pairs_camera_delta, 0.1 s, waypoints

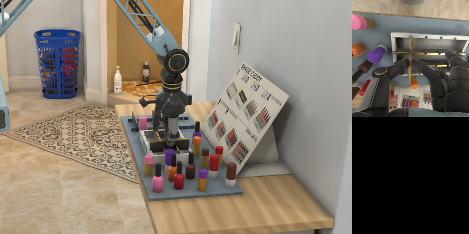R -19 71 1713, -4 90 44, -21 -44 88, 0, tips 0 -12 175, 30 95 176, 0 10 178, -30 95 176. Camera 738, 4 -94 -34

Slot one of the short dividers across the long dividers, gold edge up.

position x=+0 y=+11 z=+4 rotation rx=+0.0 ry=+0.0 rz=+0.1 grip=+1 thumb thumb_x=+0 thumb_y=+9 thumb_z=-5 index index_x=+0 index_y=+0 index_z=+0 middle middle_x=+0 middle_y=-18 middle_z=-8 ring ring_x=+0 ring_y=+0 ring_z=+0
